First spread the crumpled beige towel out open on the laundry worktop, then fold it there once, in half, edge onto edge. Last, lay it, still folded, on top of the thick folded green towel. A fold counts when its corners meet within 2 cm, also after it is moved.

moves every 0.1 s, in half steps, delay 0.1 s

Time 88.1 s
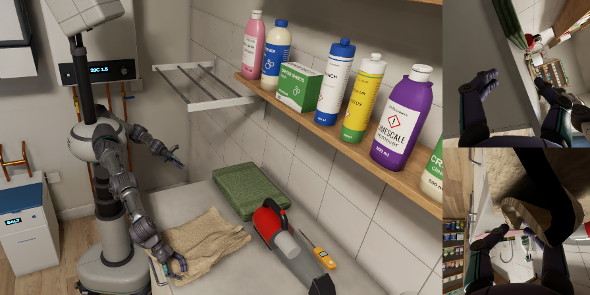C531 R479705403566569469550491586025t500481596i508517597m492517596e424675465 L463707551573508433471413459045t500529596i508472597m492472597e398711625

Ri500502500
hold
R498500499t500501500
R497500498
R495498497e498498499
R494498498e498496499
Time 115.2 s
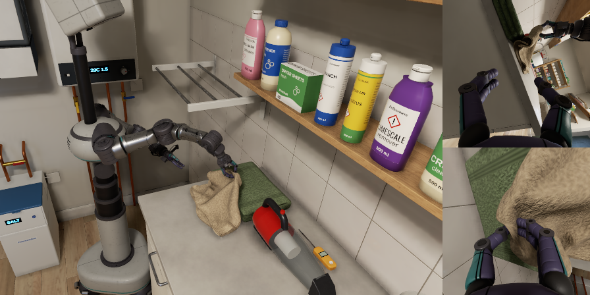C531 R522684502554584498420551468004t500490597i508505596m492505597e451656530 L463707551573508433471413459045t500529596i508472597m492472597e398711624

R503500502500500497500
hold
hold
hold
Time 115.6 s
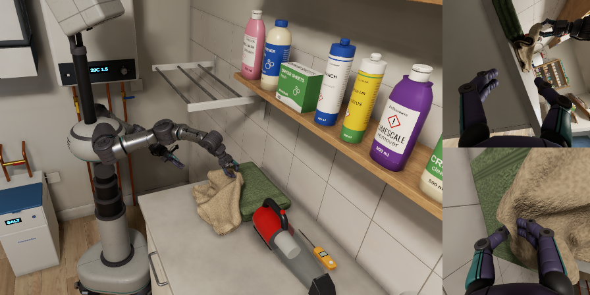C531 R523684502555584498420551468004t500490597i508505596m492505597e451656531 L463707551573508433471413459045t500529596i508472597m492472597e398711624

R501506498
R501516498
R500528500
R500538500t500525484m500481489
R502538501t500518490i500491495m500488494
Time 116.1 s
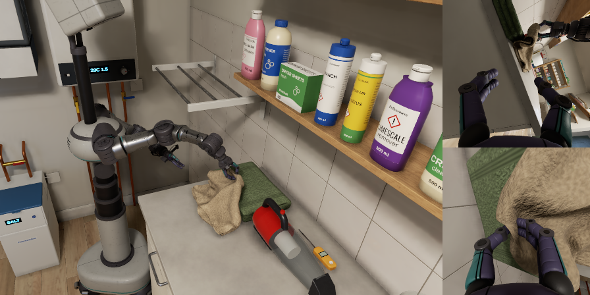C531 R523688502555584498420551468004t500490597i508505596m492505597e452658532 L463707551573508433471413459045t500529596i508472597m492472597e398711624

R502530501t500502497i500505500m500504499e504522505
R502516501t500490499i500515501m500515500
R502504501t500488499i500517501m500516500
R504498501t500488500i500516501m500516500
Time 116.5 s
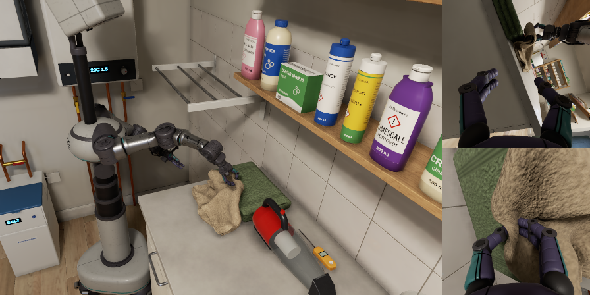C531 R523694502555584498420551468016t500485596i508512596m492512597e452661532 L463707552573508433471413459045t500529596i508472597m492472597e398711624

R504496501t500494500i500507500m500509500
R503496502t500499500m500507500
R502496501
R503496502m500505500
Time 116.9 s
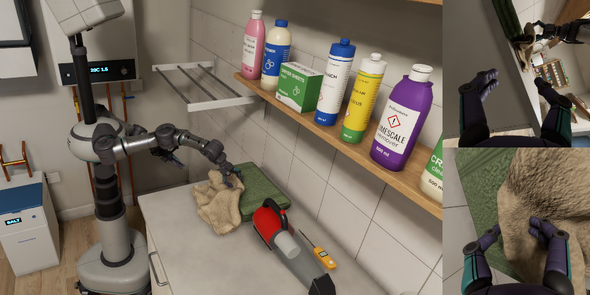C531 R524693503555584498420551468033t500477596i508522597m492521596e453661531 L463707552573508433471413459045t500529596i508472597m492472597e398711624

R503496502i500499500
R503494500
R503490500499500502500t500503500i500497500m500498501
R498478499498500506500t500509498i500494499m500493499
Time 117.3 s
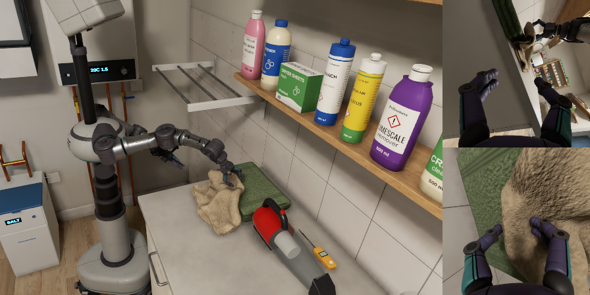C531 R525692503555584498420551468034t500478596i508521597m492525596e453661530 L463707551573508433471413459045t500529596i508472597m492472597e398711624

R492466497499498509500t500510498i500493499m500490499
R479462488499498516500t500504499i500497499m500495499
R465466480498496523500t500493501i500506501m500504501
R447486471499494529500t500487502i500511501m500510501
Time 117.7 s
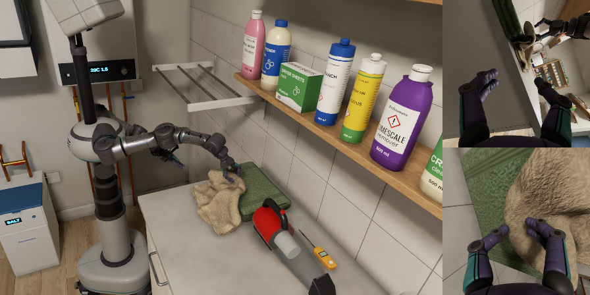C531 R522686501546589497416543467020t500486594i508516596m492517596e453656525 L463707552573508433471413459045t500529596i508472597m492472597e398711624

R434504461499492533500t500488501
R425516457499492536500e500498500
R422522455499492536500i500503500
R425522457499494536500
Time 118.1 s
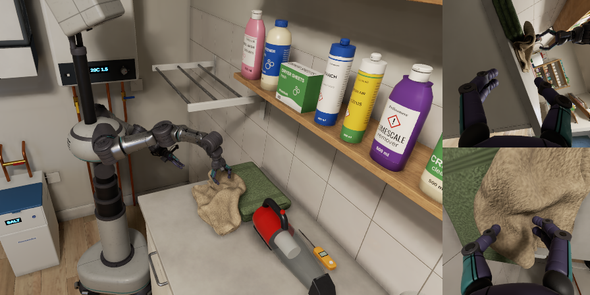C531 R507687493523597499410521462042t500473596i508526597m492526597e452655525 L463707551573508433471413459045t500529596i508472597m492472597e398711624

R432518462500494532500
R447514471500494524500
R465510480499496516500
R482506490
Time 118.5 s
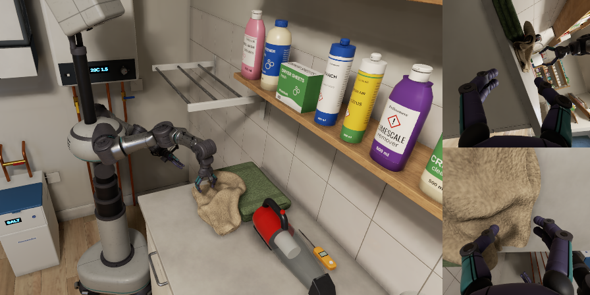C531 R494691486502600500409502458043t500472596i508527597m492527597e452655524 L463707551573508433471413459045t500529596i508472597m492472597e398711624

R495500497500500503500
hold
R500500500500500500500
hold
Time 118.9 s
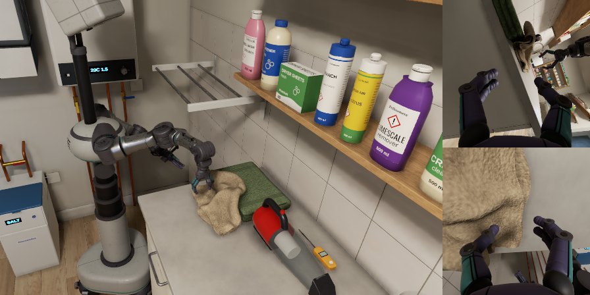C531 R492691485500600500409500458043t500472596i508527597m492527597e452655524 L463707551573508433471414459045t500529596i508472597m492472597e398711624

hold
R497508500502500494500t500502500i500498500m500498500
R496518499505500489500
R493530500509500484500t500511499i500492499m500492499e500510517
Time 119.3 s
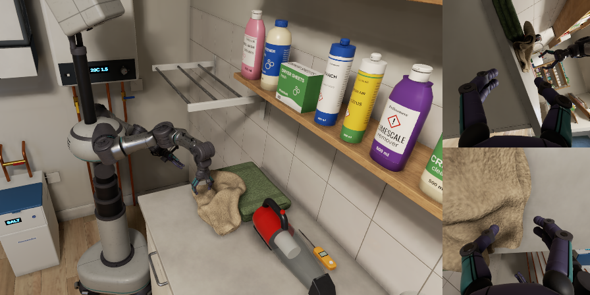C531 R492693485503600501410503457042t500473596i508526597m492526597e452655525 L463707551573508433471413459045t500529596i508472597m492472597e398711624

R491542499509500480500t500502500i500498500m500498500
R491548499509500480500t500509499i500493499m500493499
R491548499509500484500t500497500i500501500m500501500
R496542499
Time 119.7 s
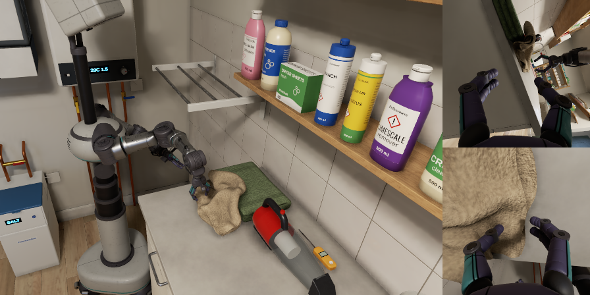C531 R490702485517598507411518458030t500480595i508521596m492521596e452658528 L463707552573508433471413459045t500529596i508472597m492472597e398711624

R497534500502500497500t500496501m500503501
R500526500
R500516500t500501500i500498500m500499500
R502506501t500505500i500495500m500495500
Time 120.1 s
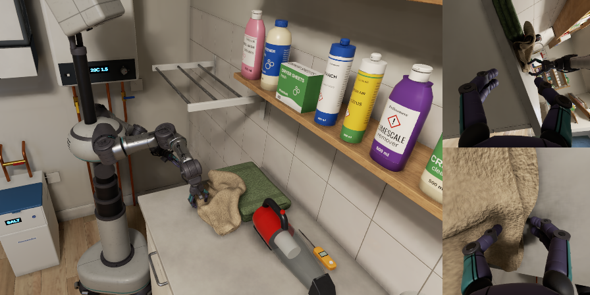C531 R490709485519598509412521459036t500476596i508523596m492523597e453660528 L463707551573508433471413459045t500529596i508472597m492472597e398711624

R503502502
R505500503t500505500i500495500m500495500
R505500503t500505500i500495500m500495500
R505498503t500505500m500495500e502506501
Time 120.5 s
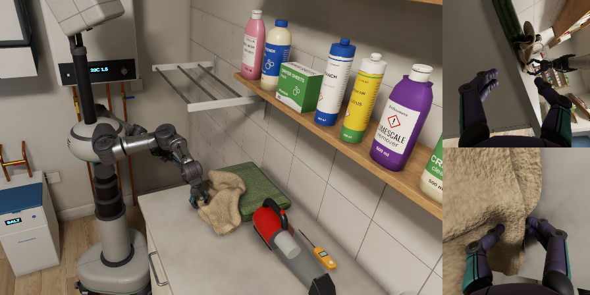C531 R491709486519598509411521459026t500481596i508518597m492518597e453660528 L463707551573508433471413459045t500529596i508472597m492472597e398711624

R506498502t500505500i500495500m500495500e502508501
R506500502t500505500i500495500m500495500
R505500503t500505500i500495500m500495500
R505500503t500505500i500495500m500495500
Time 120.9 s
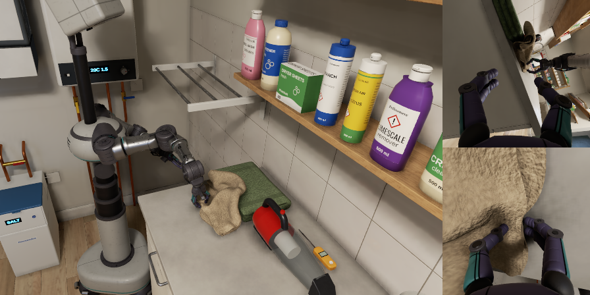C531 R492709486519598509411521459017t500485596i508514597m492514597e453661529 L463707551573508433471413459045t500529596i508472597m492472597e398711624

Rt500506500i500495500m500494500
R503500500t500506500i500494500m500494500
Rt500507499i500494499m500493499
Rt500508499i500493499m500492499
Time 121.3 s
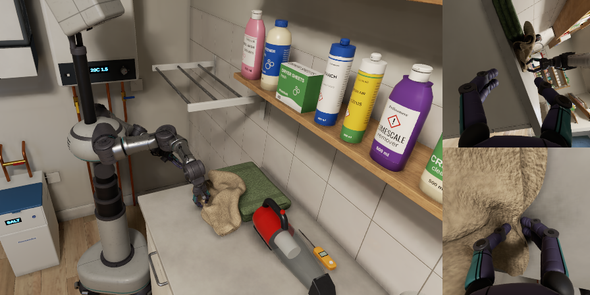C531 R493709487519598509412521459011t500488597i508510598m492511598e453661528 L463707552573508433471413459045t500529596i508472597m492472597e398711624

Rt500508499i500493500m500492499
Rt500503499i500494500m500492499
Ri500493499m500495498
Ri500491498
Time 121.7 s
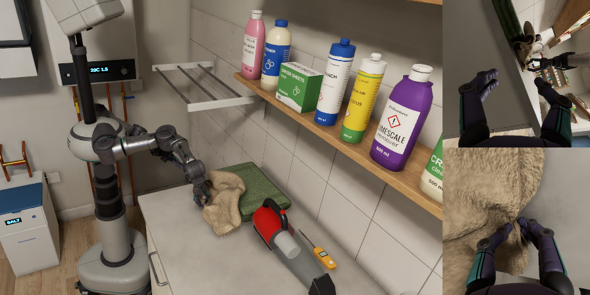C531 R493709487519598509412521459008t500489598i508507598m492509599e453661528 L463707552573508433471414459045t500529596i508472597m492472597e398711624

Rt500506498i500494498m500494498
Rt500516493i500490495m500487495
Rt500524487i500485491m500481491
Rt500528481i500482488m500477487
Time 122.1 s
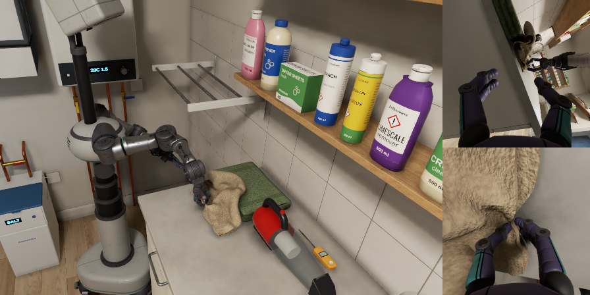C531 R493709487519598509412521459003t500490597i508501597m492508598e453661528 L463707552573508433471413459045t500529596i508472597m492472597e398711624

R500502500t500526482
hold
hold
R491500499
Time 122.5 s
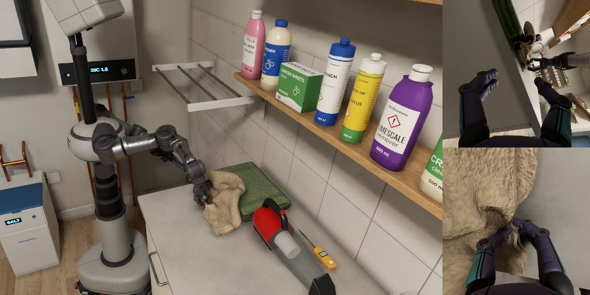C531 R493709487519598509412521458001t500492597i508501596m492507598e453661528 L463707552573508433471413459045t500529596i508472597m492472597e398711624

R481500496
R469498493
R458496490
R452494488
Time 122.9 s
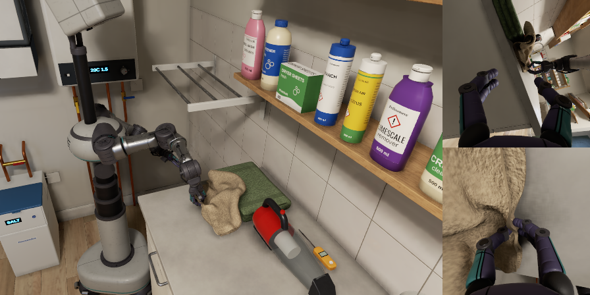C531 R487709486519598509412521459000t500492597i508501596m492506597e453659530 L463707551573508433471413459045t500529596i508472597m492472597e398711624

R454494490e495494511
R464496492
R476498496
R487498498t500523485
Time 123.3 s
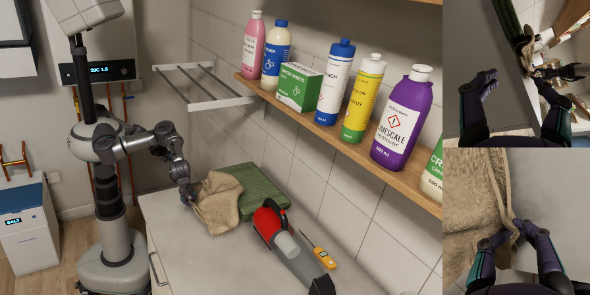C531 R479708484519598509412521458000t500494595i508500596m492505597e452658532 L463707552573508433471413459045t500529596i508472597m492472597e398711624

hold
hold
hold
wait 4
R492500497
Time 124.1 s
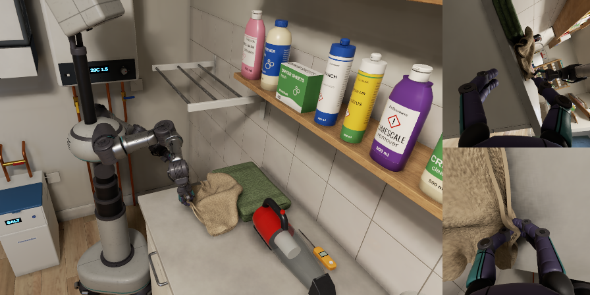C531 R479708484519598509412521459000t500495596i508500596m492505597e452658532 L463707552573508433471413459045t500529596i508472597m492472597e398711624

R483500496
R470500494
R461500492
R454500490
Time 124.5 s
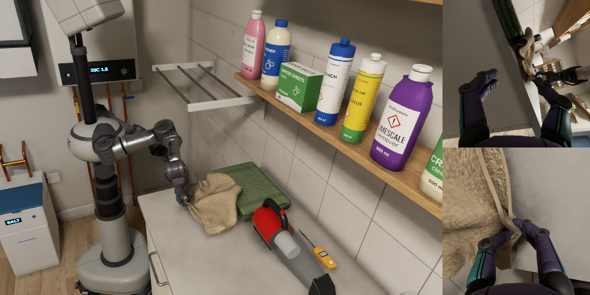C531 R474708483519598509412521459000t500495595i508500596m492505597e451656532 L463707551573508433471413459045t500529596i508472597m492472597e398711624

R449502489e500496500
R446502489e501498498
R446500489e501496496
R451500490
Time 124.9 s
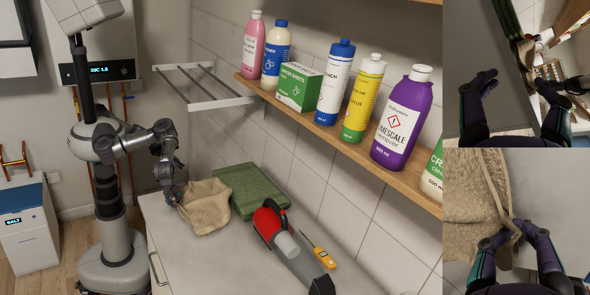C531 R463708481519598509412521459000t500495595i508500596m492505597e451655531 L463707551573508433471413459045t500529596i508472597m492472597e398711624

R455502491
R467500491
R479500495
R490500498
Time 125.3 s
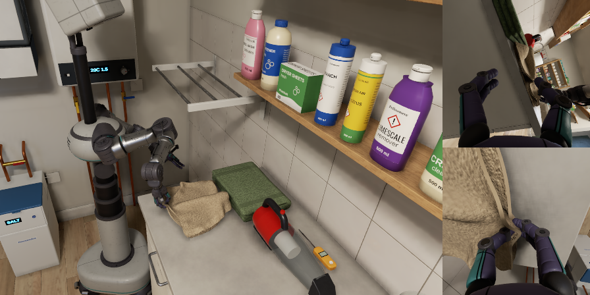C531 R455708479519598509412521458000t500495595i508500596m492505597e451653529 L463707551573508433471413459045t500529596i508472597m492472597e398711624

hold
hold
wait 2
R494502498
R487502494
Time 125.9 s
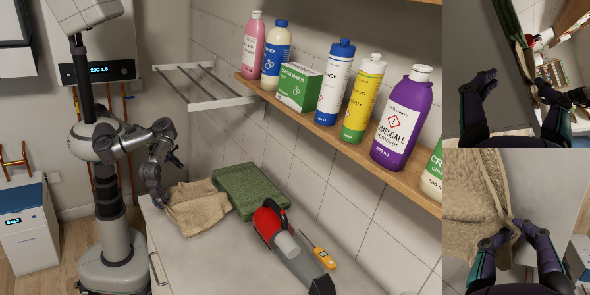C531 R454708479519598509412521458000t500495595i508500596m492505597e451653529 L463707552573508433471413459045t500529596i508472597m492472597e398711624

R478502490
R472502488t500521485i500485490m500481489
R472502488t500514491i500492495m500488493
R478500490t500499498i500507500m500502498e504504488
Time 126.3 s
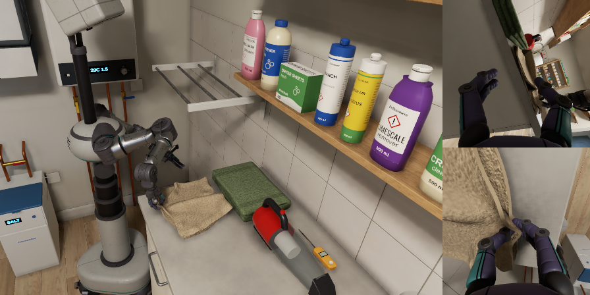C531 R449708477519598509412521459000t500495595i508500596m492505597e451652525 L463707552573508433471413459045t500529596i508472597m492472597e398711624

R486500492t500487501i500517501m500512500
R491500496t500485501i500519501m500514500
R492498497t500484502i500517501m500514500
R493498495t500492500i500508500m500507500
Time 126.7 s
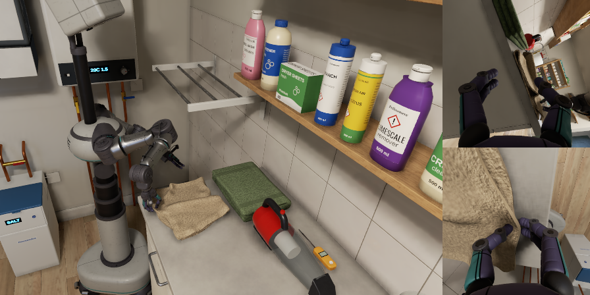C531 R446708476519598509411521459019t500484596i508514596m492515597e451653524 L463707551573508433471413459045t500529596i508472597m492472597e398711624

R495498497t500498500i500502500m500502500
R495496497t500501500m500499500
R496492499t500502500
R497488500
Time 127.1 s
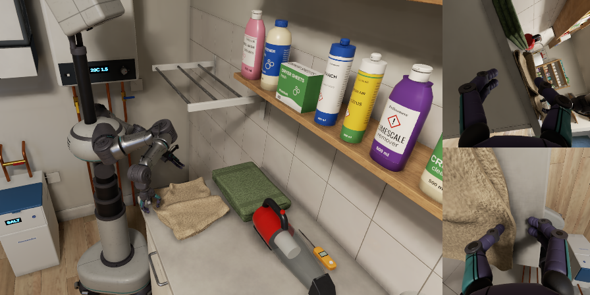C531 R445708475519598509411521459028t500480596i508519596m492519597e451652523 L463707551573508433471413459045t500529596i508472597m492472597e398711624

R503476502
R513462506t500501500i500499500m500499500
R529462518498500503500t500505500i500495500m500495500
R545468529497500505500e492506550
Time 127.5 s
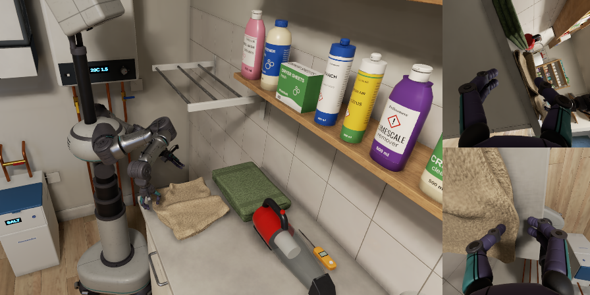C531 R447702476519598509411521459026t500481596i508518596m492518597e450649527 L463707551573508433471414459045t500529596i508472597m492472597e398711624

R564480545495500507500t500505500m500495500e492520560
R578492552496500509500t500501500i500499500m500499500e492526560
R585500557495500511500t500507498i500495499m500495499e491526552
R586502558495500511500t500501500i500499500m500499500e493530541
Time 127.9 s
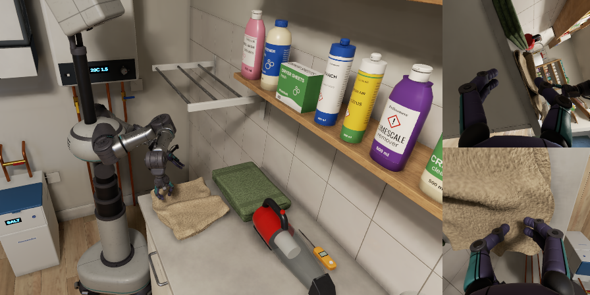C531 R462698486512599506410514458017t500486596i508514596m492514597e448654539 L463707552573508433471413459045t500529596i508472597m492472597e398711624

R587502561496500509500t500503499i500498499m500498499e495526528
R585502560496500509500t500510496i500492497m500492497e499522516
R581500555496500509500t500500501i500500501m500500501e503516502
R573500549496502509500t500505498i500496499m500496499e507514493
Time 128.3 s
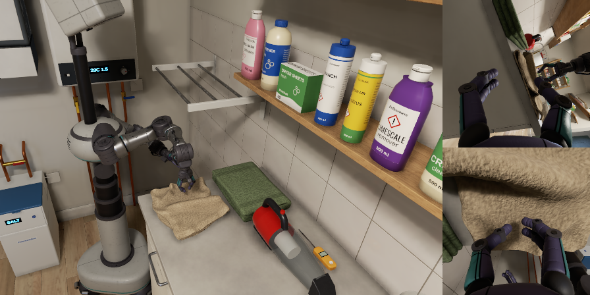C531 R481699498505600502410505457005t500493594i508509595m492509595e448659543 L463707552573508433471413459045t500529596i508472597m492472597e398711624

R555500536495502507500t500494503i500503502m500504502e511514488
R536500525498500503500
R518500513m500503501
hold
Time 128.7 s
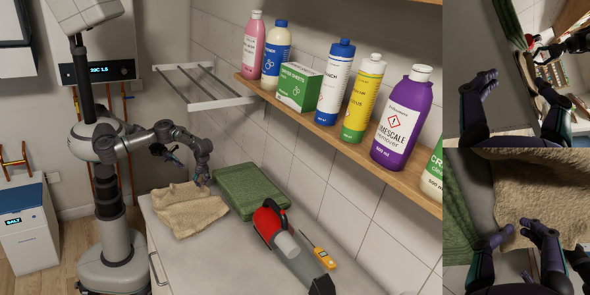C531 R491699505500600500410500457010t500489596i508511597m492511597e449661541 L463707552573508433471413459045t500529596i508472597m492472597e398711624

Rt500499500
R498498499
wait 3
R498498499
hold
hold
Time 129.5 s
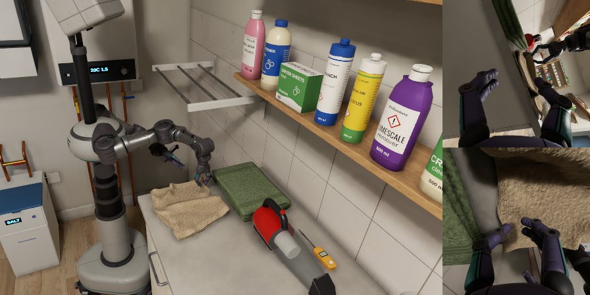C531 R491699505500600500409500457012t500488596i508511597m492512597e449661541 L463707551573508433471413459045t500529596i508472597m492472597e398711624

hold
R500506500
R501516498
R501528498
R498536499
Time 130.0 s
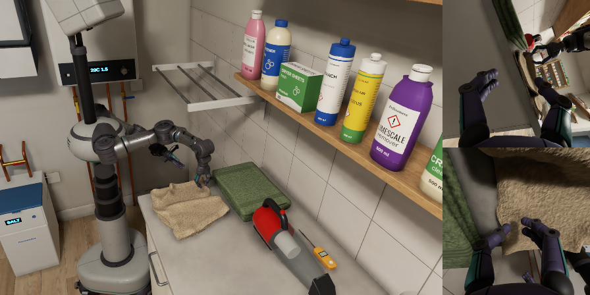C531 R492702505500600500409500457012t500488596i508511597m492512597e450663541 L463707551573508433471413459045t500529596i508472597m492472597e398711624

R498534499
R496526502
R493516510
R489506519
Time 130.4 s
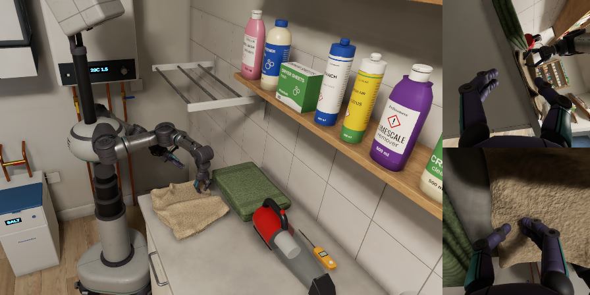C531 R491708506500600500409500458012t500488596i508511597m492512597e449665543 L463707551573508433471413459045t500529596i508472597m492472597e398711624

R484500526
R480500532t500499500e481504533
R479500534e481508533
R481498531
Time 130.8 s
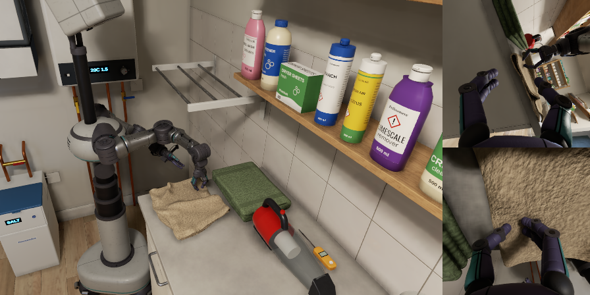C531 R487708512500600500409500457013t500488596i508511597m492512597e446666550 L463707552573508433471413459045t500529596i508472597m492472597e398711624

R484492523
R490486515
R497472505
R505460493t500499500i500502500m500502500
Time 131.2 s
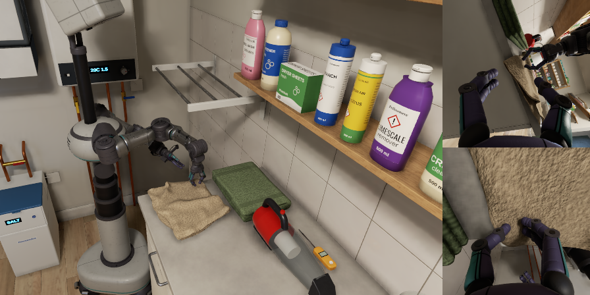C531 R485705516500600500409500457013t500487596i508511597m492512597e444664553 L463707552573508433471413459045t500529596i508472597m492472597e398711624

R513462482500496500500t500495500i500506500m500505500
R518472474500494500500t500492500i500509500m500509500
R523484467500494500500t500489500i500511500m500511500
R527492465500494500500t500489500i500512500m500512500
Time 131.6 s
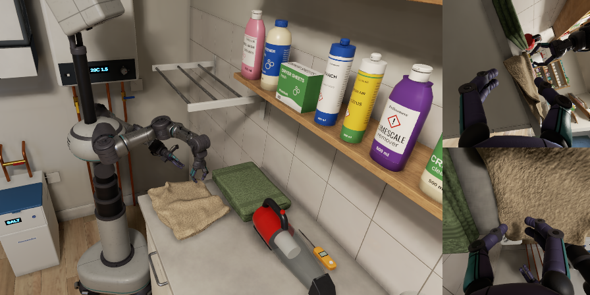C531 R489699510500600500411500454027t500480596i508519597m492519597e447660546 L463707552573508433471413459045t500529596i508472597m492472597e398711624

R527494465500494500500t500492500
R527494465500492500500i500505500m500505500e522504454
R528494463500492500500
R528494463500492500500
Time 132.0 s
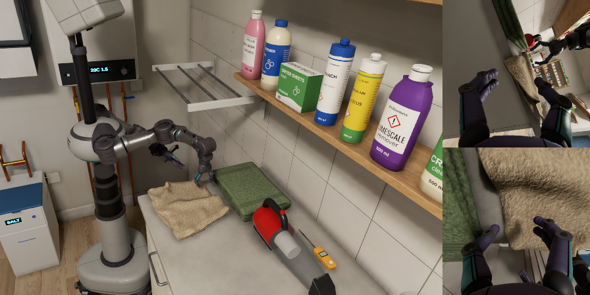C531 R495698502500600500414500450043t500473596i508527597m492527597e451660536 L463707552573508433471413459045t500529596i508472597m492472597e398711624

R526492467500494500500
R522494469500494500500
R517496475
R511498484500498500500
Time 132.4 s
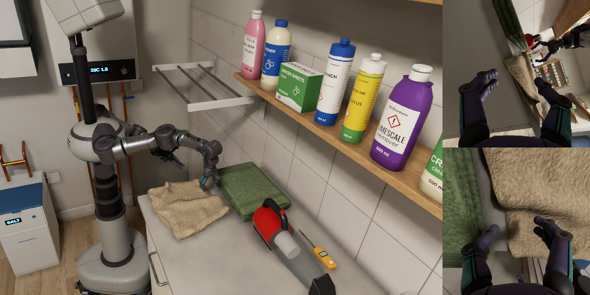C531 R500697496500600500416500446043t500472596i508527597m492527597e453660526 L463707551573508433471414459045t500529596i508472597m492472597e398711624

R506498492
R501498498
hold
hold
hold
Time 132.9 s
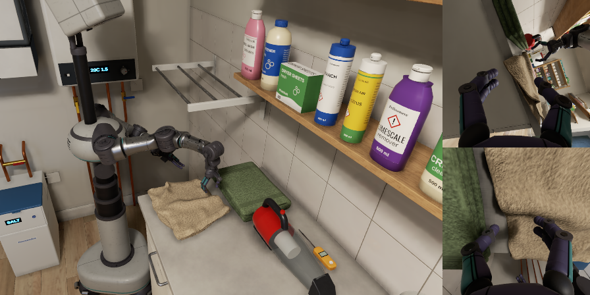C531 R500696495500600500416500446043t500472596i508527597m492527597e454660524 L463707551573508433471413459045t500529596i508472597m492472597e398711624

Le509484509
Le516470516
Le517464517
Le517462514
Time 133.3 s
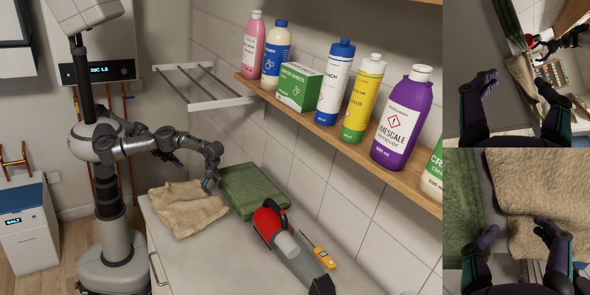C531 R500696495500600500416500446043t500472596i508527597m492527597e454660524 L463707551573508433471413459045t500529596i508472597m492472597e401706627

Le518460513
Le519458511
Le521452508
Le521450505
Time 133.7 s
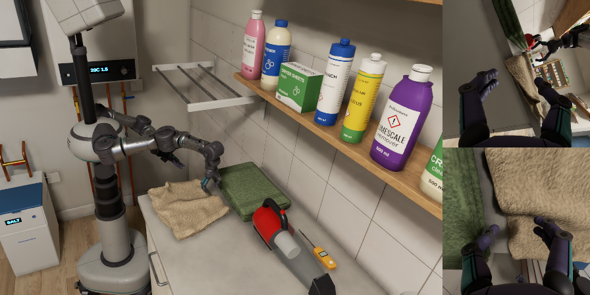C531 R500696495500600500416500446043t500472596i508527597m492527597e454660524 L463707551573508433471414459045t500529596i508472597m492472597e405697629

L501502498497500500500e518458498
L506506492492498504500e512480489
L513510485486494510500
L521518473480488515500
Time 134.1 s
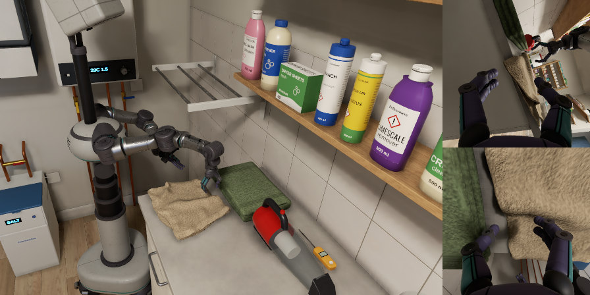C531 R500696495500600500416500446043t500472596i508527597m492527597e454660524 L464709550574506434475411463045t500529596i508472597m492472597e408693626

L529522466473484518500
L533526460468482521500
L534526458469484520500
L533520460474486516500
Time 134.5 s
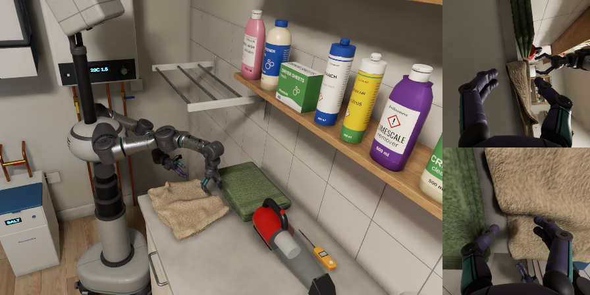C531 R500696495500600500416500446043t500472596i508527597m492527597e454660524 L471714542581505442492402481045t500529596i508472597m492472597e408702613

L531514463482490512500
L529508466490494508500
L526504470
L524500473
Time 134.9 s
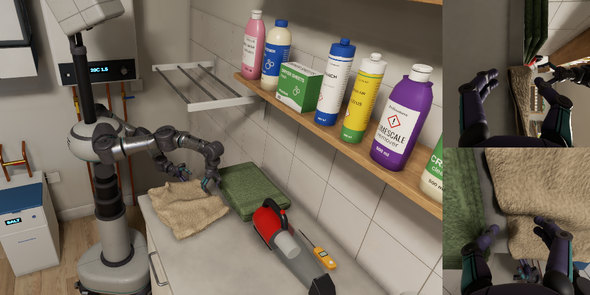C531 R500696495500600500416500446043t500472596i508527597m492527597e454660524 L478716534584505446499400490045t500529596i508472597m492472597e408704601

L519500477500500500500
L513500485
L509500491
hold
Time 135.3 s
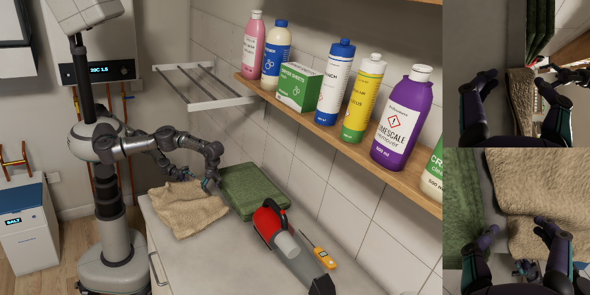C531 R500696495500600500416500446043t500472596i508527597m492527597e454660524 L481716530584505446499400490045t500529596i508472597m492472597e408704594

hold
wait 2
L498496499t500499500i500501500m500501500
L498494496t500496500i500505500m500504500
L498492496t500495500m500505500
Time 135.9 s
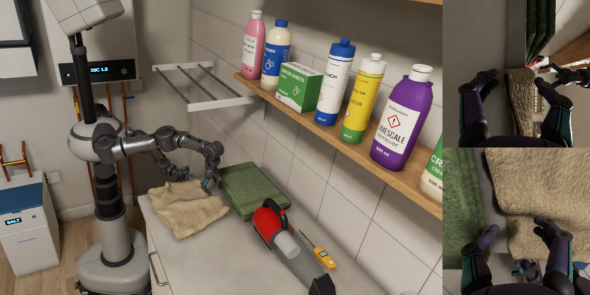C531 R500696495500600500416500446043t500472596i508527597m492527597e454660524 L481716530584505446499400490044t500529596i508473597m492473597e408703594

L498492496t500495500i500505500m500505500
L498494496t500495500i500505500m500505500
L498494496t500495500i500505500m500505500
L498494496t500495500i500505500m500505500
